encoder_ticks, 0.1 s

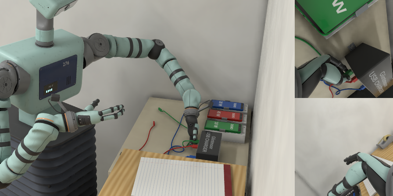R joints 21 20 4 134 -127 61 -126, 429 -95 332, -1 99 10, 100 0 6, 81, tips 13 -10 103, 18 89 104, 3 90 105. L joints 40 78 -60 90 -48 35 -88, 520 312 46, 56 -83 -5, 4 -3 100, 3, tips 11 -33 104, 18 -48 105, 2 -48 105. Torso joints 236. Base. Camera 1261 -1042 955, -53 73 -43, 81 59 2
2284,2274,2089,3572,597,2739,616,81,13,-10,103,18,89,104,3,90,105,2502,2934,1362,3072,1502,2448,1043,3,11,-33,104,18,-48,105,2,-48,105,236,0,0,2048

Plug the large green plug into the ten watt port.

2285,2274,2088,3569,597,2738,615,81,13,-10,103,18,89,104,3,90,105,2507,2929,1362,3062,1501,2450,1043,0,16,-56,93,17,-32,98,4,-40,101,236,0,0,2048
